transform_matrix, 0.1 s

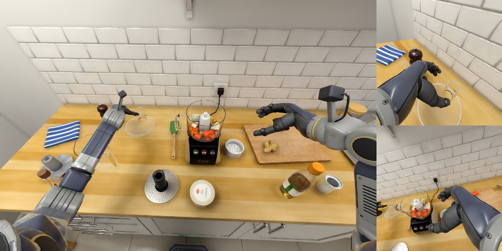R 448 -204 330, 28 69 -67, 93 -38 0, 75, tips 15 2 124, 23 91 126, 6 91 125, -10 40 66, -22 39 59. L 715 334 127, 67 -32 -67, -43 -90 -1, 75, tips 15 -1 125, 24 -92 125, 7 -92 126, -10 -40 66, -21 -39 60. Base. Head 2 46. Camera 114 3 656, 69 2 -72, 4 -100 0
right matrix: 0.250 0.926 0.284 0.448 0.621 -0.378 0.687 -0.204 0.743 0.005 -0.669 0.330; gripper: 0.075; thumb: 0.015 0.002 0.124; index: 0.023 0.091 0.126; middle: 0.006 0.091 0.125; ring: -0.010 0.040 0.066; little: -0.022 0.039 0.059
left matrix: 0.605 -0.433 0.668 0.715 -0.296 -0.902 -0.316 0.334 0.739 -0.006 -0.673 0.127; gripper: 0.075; thumb: 0.015 -0.001 0.125; index: 0.024 -0.092 0.125; middle: 0.007 -0.092 0.126; ring: -0.010 -0.040 0.066; little: -0.021 -0.039 0.060
base: 0.000 0.000 0.000
head: 0.035 0.804

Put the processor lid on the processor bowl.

right index: 0.023 0.092 0.126; middle: 0.006 0.092 0.125; little: -0.021 0.039 0.059
left thumb: 0.015 -0.002 0.125; index: 0.024 -0.091 0.125; middle: 0.007 -0.091 0.126
head: 0.037 0.804
